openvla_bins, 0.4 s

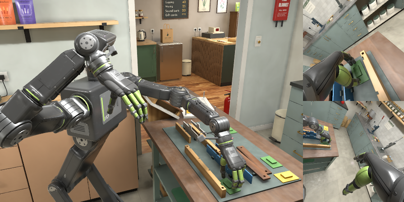R -74 37 712, 3 93 37, 91 13 -39, 96, tips 15 -12 123, 21 106 124, 4 106 125, -13 107 122, -28 104 102. L 311 317 952, 2 93 36, -40 -32 86, 51, tips 15 -14 125, 23 -80 126, 7 -80 126, -10 -40 66, -21 -40 59. Base. Camera 687, -3 -93 -36

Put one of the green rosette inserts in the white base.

128 128 128 128 128 128 255 128 128 128 128 128 128 128 128 128 128 128 128 128 128 128 128 135 131 128 128 128 135 128 128 128 128 128 128 128 128 128 128 128 128 128 128 128 128 128 128
